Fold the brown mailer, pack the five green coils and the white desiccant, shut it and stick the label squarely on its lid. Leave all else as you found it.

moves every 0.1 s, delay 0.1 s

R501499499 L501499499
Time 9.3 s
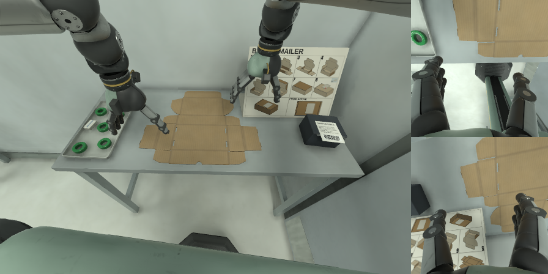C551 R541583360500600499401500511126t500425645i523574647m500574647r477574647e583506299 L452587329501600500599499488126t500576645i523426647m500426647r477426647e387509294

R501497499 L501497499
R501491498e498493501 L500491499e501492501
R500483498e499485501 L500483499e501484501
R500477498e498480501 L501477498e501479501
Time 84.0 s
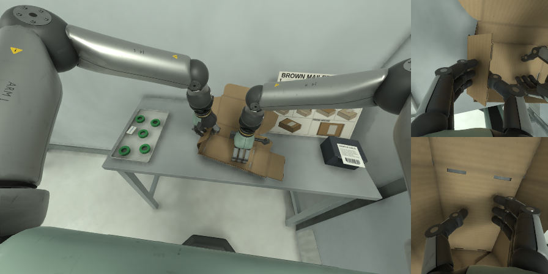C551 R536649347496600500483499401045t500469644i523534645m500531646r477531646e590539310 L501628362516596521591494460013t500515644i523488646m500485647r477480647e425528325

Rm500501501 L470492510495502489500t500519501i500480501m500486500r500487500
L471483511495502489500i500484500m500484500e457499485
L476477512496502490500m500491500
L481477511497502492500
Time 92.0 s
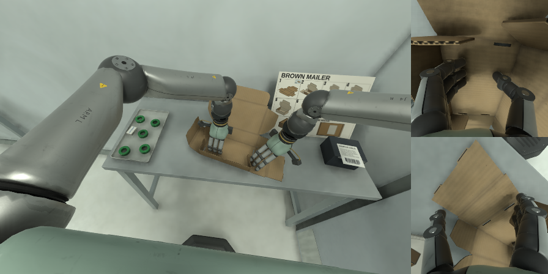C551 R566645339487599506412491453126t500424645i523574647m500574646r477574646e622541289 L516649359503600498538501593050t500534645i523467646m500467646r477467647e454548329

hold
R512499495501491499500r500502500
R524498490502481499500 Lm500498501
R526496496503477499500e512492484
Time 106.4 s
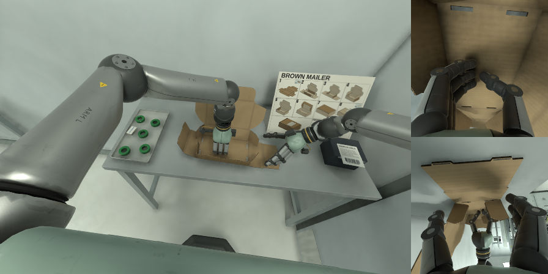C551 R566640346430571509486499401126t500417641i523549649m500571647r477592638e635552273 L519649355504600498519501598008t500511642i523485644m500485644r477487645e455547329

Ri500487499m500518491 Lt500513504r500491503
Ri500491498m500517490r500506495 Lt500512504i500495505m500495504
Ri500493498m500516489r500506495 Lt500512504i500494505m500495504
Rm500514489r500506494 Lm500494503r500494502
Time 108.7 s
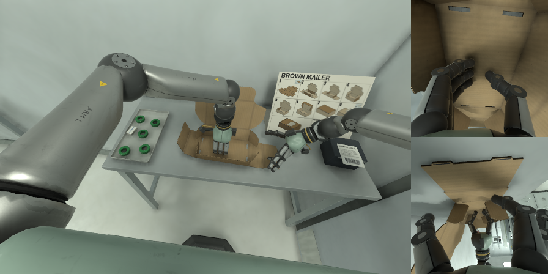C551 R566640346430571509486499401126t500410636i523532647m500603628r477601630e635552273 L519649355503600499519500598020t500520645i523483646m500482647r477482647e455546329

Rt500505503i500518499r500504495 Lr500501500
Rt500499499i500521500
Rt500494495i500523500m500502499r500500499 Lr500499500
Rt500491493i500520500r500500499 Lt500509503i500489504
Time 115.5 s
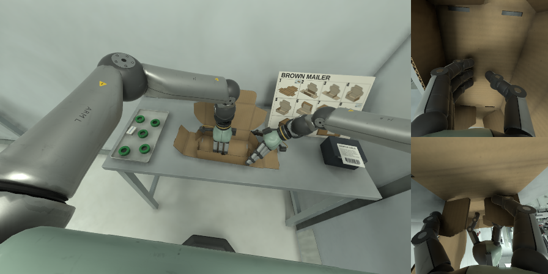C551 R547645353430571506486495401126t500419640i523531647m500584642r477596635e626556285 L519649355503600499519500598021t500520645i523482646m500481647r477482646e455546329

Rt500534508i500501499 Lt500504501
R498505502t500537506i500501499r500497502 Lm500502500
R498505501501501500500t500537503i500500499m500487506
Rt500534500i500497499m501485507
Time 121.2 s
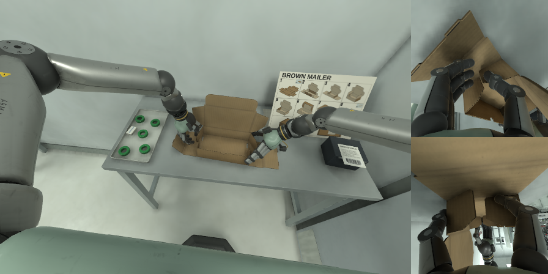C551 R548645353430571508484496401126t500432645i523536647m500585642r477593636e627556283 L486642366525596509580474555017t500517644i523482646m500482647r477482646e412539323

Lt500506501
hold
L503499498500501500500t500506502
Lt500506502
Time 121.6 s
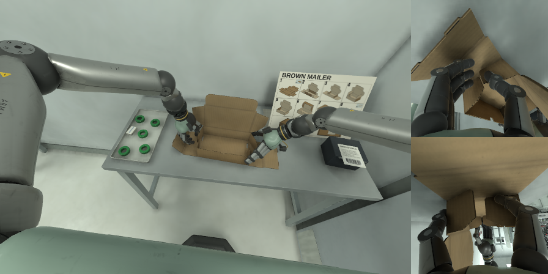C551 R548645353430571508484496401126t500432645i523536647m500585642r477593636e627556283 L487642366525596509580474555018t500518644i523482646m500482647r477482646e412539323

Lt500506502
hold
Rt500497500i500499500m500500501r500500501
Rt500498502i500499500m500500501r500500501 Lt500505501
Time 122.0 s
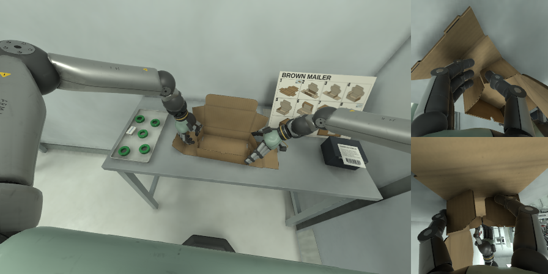C551 R548645353430571508484496401126t500431645i523536647m500585641r477594636e627556283 L487642366525596509580474554020t500520645i523482646m500482647r477482646e412539323

Rt500503503i500501500m500499500
Rt500507504r500496502
Rt500506503r500495503 Lt500501500
Rt500503502r499495503
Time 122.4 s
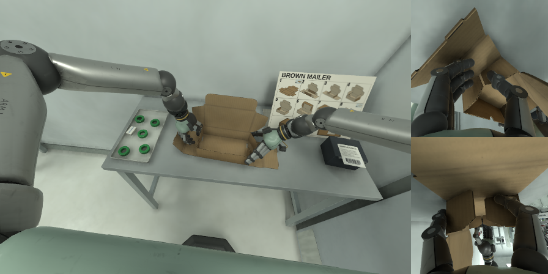C551 R547645353430571509484496401126t500429646i523536647m500586641r477595635e626556283 L487642366525596509580474554024t500523646i523482646m500482647r477482646e413539323

Lt500499500
Lt500498500
hold
Lt500498499
Lt500498499
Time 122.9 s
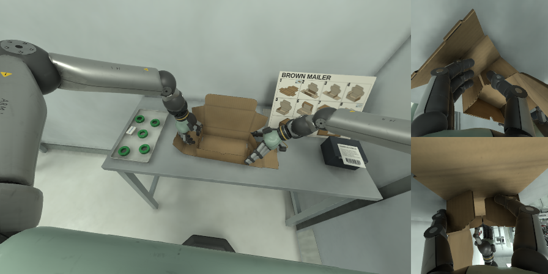C551 R547645353430571509484496401126t500427646i523536647m500586641r477594636e627556283 L487642366525596509580474554022t500521645i523482646m500482647r477482646e413538323

hold
hold
L499492499t500499500
L499484499e500488498
L499480500
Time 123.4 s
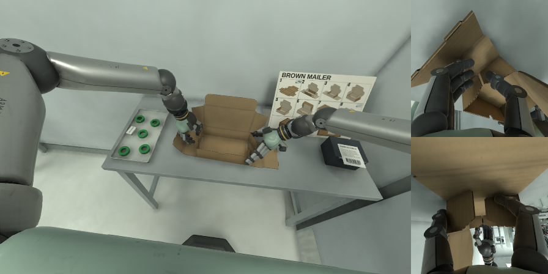C551 R547645353430571509484496401126t500427646i523536647m500586641r477594636e627556283 L487639366525596509580474554020t500520645i523482646m500482647r477482646e412536322

L499478499
L498472498
L496468497500501500500
L493472497503506500500
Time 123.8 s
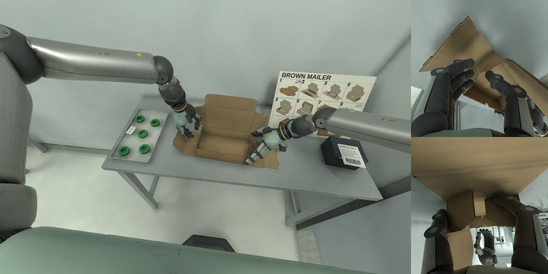C551 R547645353430571509484496401126t500427646i523536647m500586641r477594636e627556283 L486627365525596509580474553020t500520645i523482646m500482647r477482646e410529320

L488479498506511499500
L481490500509516499500
L476497502511521499500
L472501503512522499500
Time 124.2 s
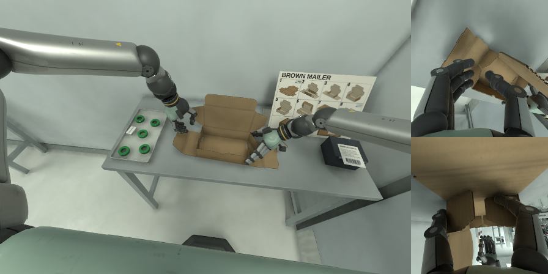C551 R547645353430571509484496401126t500427646i523536647m500586641r477594636e626556283 L479622365529594515590468529020t500520645i523482646m500482647r477482646e400527314

L469501504512522498500
L468501504512522498500
L468503504512522499500e468515479
L470505504512522499500
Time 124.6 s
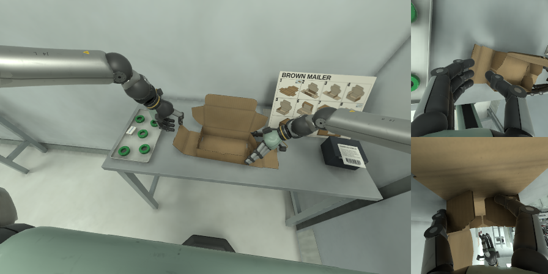C551 R548645353430571508484496401126t500427646i523536647m500586641r477594636e627556283 L464623368538590522592464487020t500520645i523482646m500482647r477482646e386531305

L472507503512521499500
L484504501507513499500e486511489
L495501500
hold
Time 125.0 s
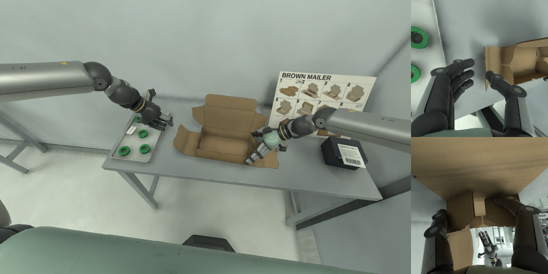C551 R548645353430571508484496401126t500427646i523536647m500586641r477594636e627556283 L458624369543587524588464469020t500520645i523482646m500482647r477482646e379536299

hold
hold
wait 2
L501499499
hold
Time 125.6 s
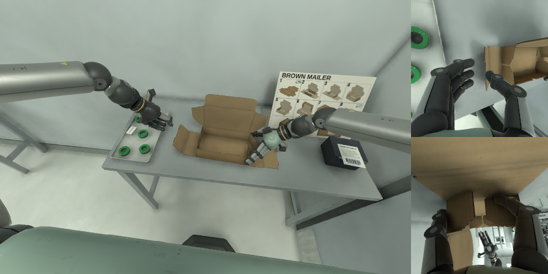C551 R548645353430571508484496401126t500427646i523536647m500586641r477594636e627556283 L458624369543587524588465470020t500520645i523482646m500482647r477482646e379535300

hold
hold
L495511499501499502500t500504500i500496500m500496500r500496500
L490523499501498505500t500506500i500494500m500494500r500494500
L491528499501498505500
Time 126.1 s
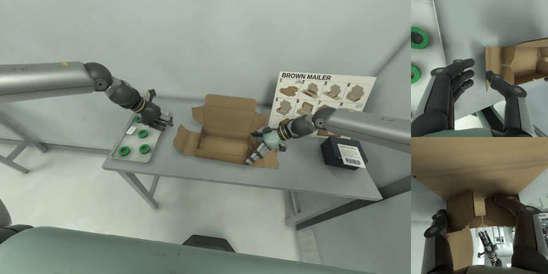C551 R548645353430571508484496401126t500427646i523536647m500586641r477594636e627556284 L457628369541588525590467470023t500521645i523480646m500481647r477481646e379537300

L495526499501498504500
L499524498501498504500e504516507
L504520498
L509514497
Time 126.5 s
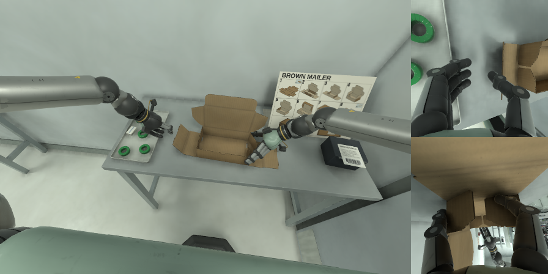C551 R548645353430571508484496401126t500427646i523536647m500586641r477594636e627556283 L455639368535590526592473473031t500525645i523476646m500476647r477476647e381542303

L514506497500500499500
L516500497500501497500
L516496497500502496500
L515495497499502495500
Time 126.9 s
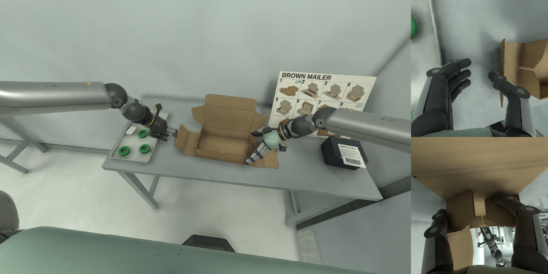C551 R548645353430571508484496401126t500427646i523536647m500586641r477594636e627556283 L461641368537589526591470472031t500525645i523476646m500476647r477476647e382544305

L514494497499502495500
L514492497499502494500
L514491497499502493500
L514491497499503492500
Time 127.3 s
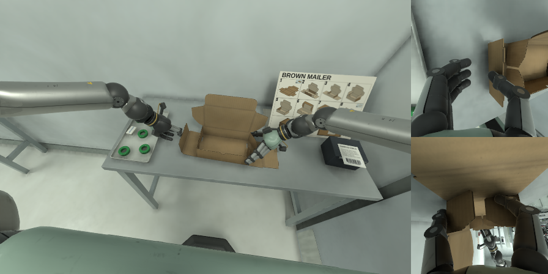C551 R548645353430571508484496401126t500427646i523536647m500586641r477594635e627556283 L467638366545586523587462470031t500525645i523476646m500476647r477476647e382544305

L512491498499503493500
L507494499499502495500
Lt500501501
L500500499500500500500
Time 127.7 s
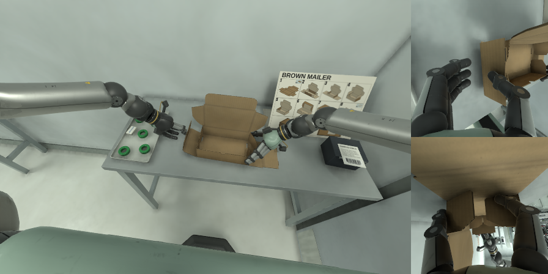C551 R548645353430571508484496401126t500427646i523536647m500586640r477594635e627556283 L472635366554582520583454467031t500525645i523476646m500476647r477476647e382545304

hold
L500501499
L499506500500500499500t500502500
L497511500500501498500
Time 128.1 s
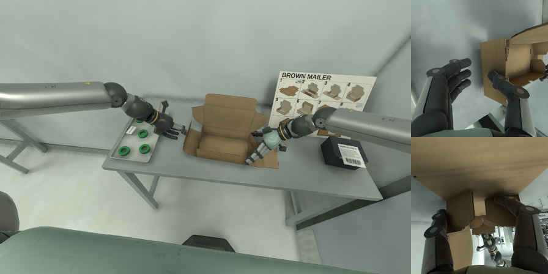C551 R548645353430571508484496401126t500427646i523536647m500586640r477594635e627556283 L471636366554582520582454467031t500525645i523476646m500476647r477476647e381546304

L496513500499501497500
L497512500499501497500
L500508500500501497500
L505504499500501496500
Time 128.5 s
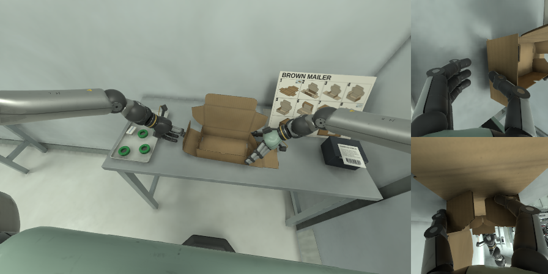C551 R548645353430571508484496401126t500427646i523536647m500586640r477594635e627556283 L470641366558579518580450466031t500525645i523476646m500476647r477476647e381549304

L508499498499501496500
L510496498499502496500t500503501
L511494498500502497500t500504501
L512494497500501497500t500506502
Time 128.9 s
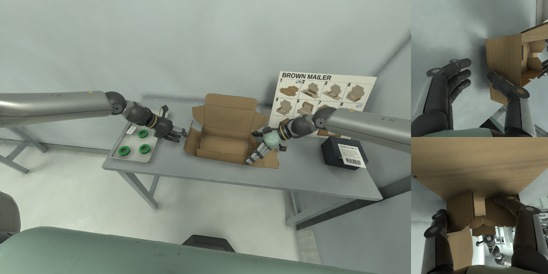C551 R548645353430571508484496401126t500427646i523536647m500586640r477594635e627556283 L474640366563576516576445465029t500523644i523476646m500476647r477476647e381550304

L513494497499501497500
L511495497499501498500t500506502
L507497498
L503499499
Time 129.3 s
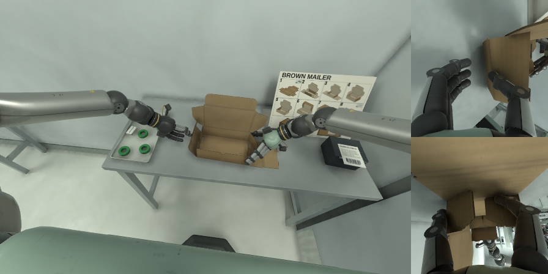C551 R548645353430571508484496401126t500427646i523536647m500586640r477594635e627556283 L478638365566574515573442465032t500526645i523476646m500476647r477476647e382551305

hold
hold
L506497498500500499500
L511494497e504497505
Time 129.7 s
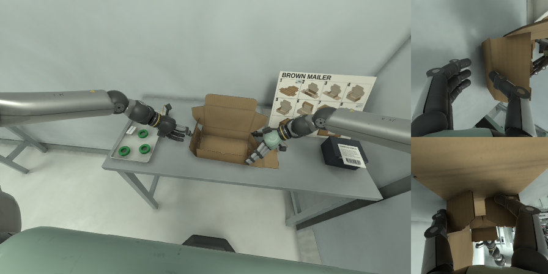C551 R548645353430571508484496401126t500427646i523536647m500586640r477594635e627556283 L478637365566573515573441465033t500527645i523476646m500476647r477476647e382551305

Rt500499499 L514492497500500499500t500502500e506495506
Rt500499497 L514491497
Rt500494494 L514492497500501499500
Rt500493494 L513494498
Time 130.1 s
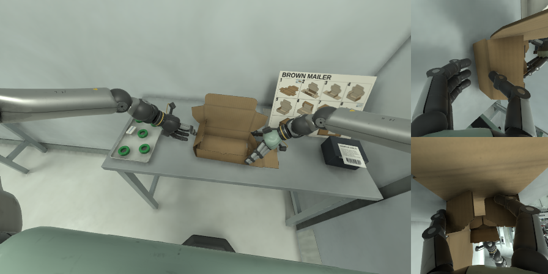C551 R547645353430571508485496401126t500426644i523535647m500586641r477594636e627556284 L484634364567573514572440464033t500527645i523476646m500476647r477476647e384549306

Rt500496495i500502501 L514497499501500499500t500501500
Rt500500499 L514498499502500499500
L515498499502500499500
L514498499502500499500t500500501
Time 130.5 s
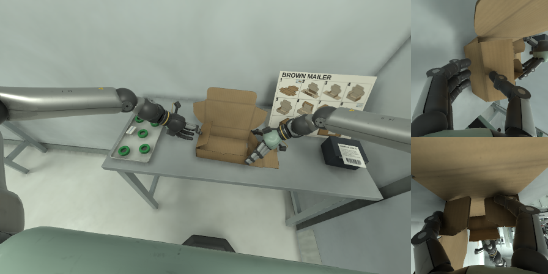C551 R547645353430571507485495401126t500422640i523535647m500585641r477594636e626556284 L490633363568571515571440463033t500527645i523476646m500476647r477476647e386549309

L509499499t500500501
Lt500499500
hold
hold
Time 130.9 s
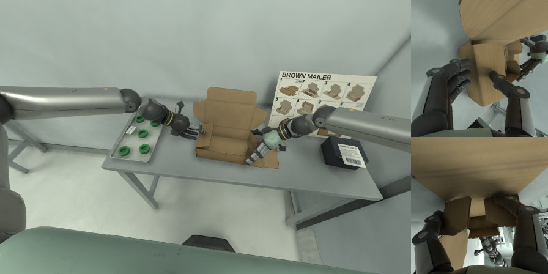C551 R547645353430571507485495401126t500422641i523535647m500586641r477594636e626556284 L493632363569571516570440462033t500527645i523476646m500476647r477476647e387550309

hold
L500501500
Lt500499500
hold
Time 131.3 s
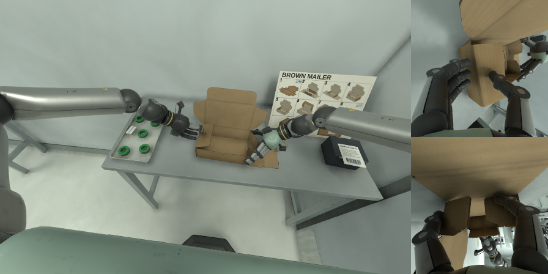C551 R547645353430571507485495401126t500422641i523535647m500586641r477594636e626556284 L492633364569571516570440462033t500527645i523476646m500476647r477476647e387550309

hold
Rt500522506
Rt500532508
Rt500532507 Lt500498499
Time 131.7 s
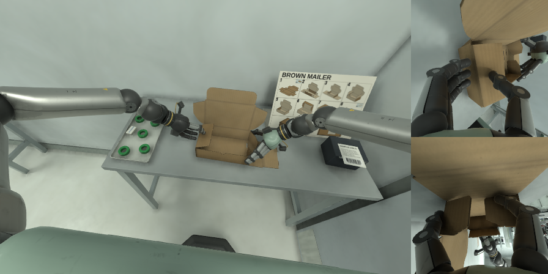C551 R548645353430571508485496401126t500431644i523536647m500586641r477594636e626556284 L492633363569571516570440462032t500526645i523476646m500476647r477476647e387550309

Rt500531504
Rt500529503i500497500m500496502r500495503
Rt500527503i500495500r500494505
hold
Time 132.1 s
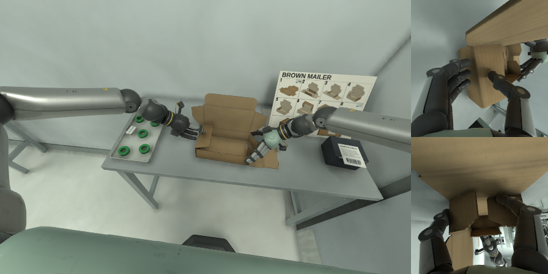C551 R548645353430571509484497401126t500437646i523540647m500589638r477597633e627556283 L492633363569571516570440462031t500525644i523476646m500476647r477476647e387550309

hold
hold
L505506500506497505500
L510511501511495509500t500500501
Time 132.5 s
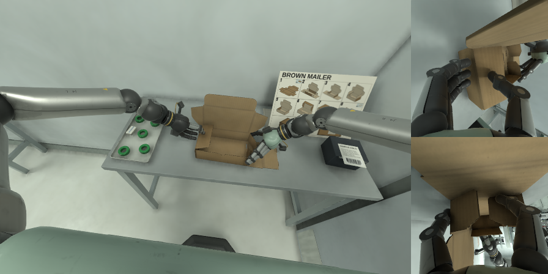C551 R548645353430571509484497401126t500438647i523538647m500590638r477600632e627556283 L494634364565573522574446461031t500525644i523476646m500476647r477476647e388550310

L510512501512494510500
Rt500493497 L507510502512493510500t500501501
Rt500489495 L505508503513493510500
Rt500487493i500497500 L504507504513493509500
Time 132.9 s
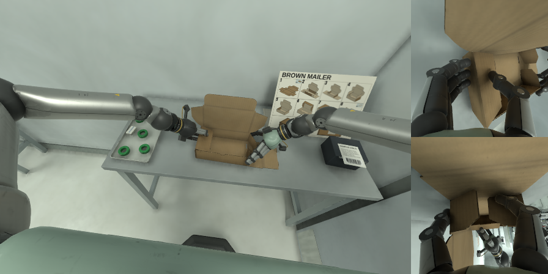C551 R547645353430571508485496401126t500433645i523535647m500588639r477598633e627556283 L496638365553575539583462460032t500526645i523476646m500476647r477476647e393550314

Rt500491495i500502501m500497502r500493505 L502507504513492509500
Rt500497498i500505501r500495504 L501506504512491510500t500499500
Rt500506503 L501504504511490510500
L501504503511490509500
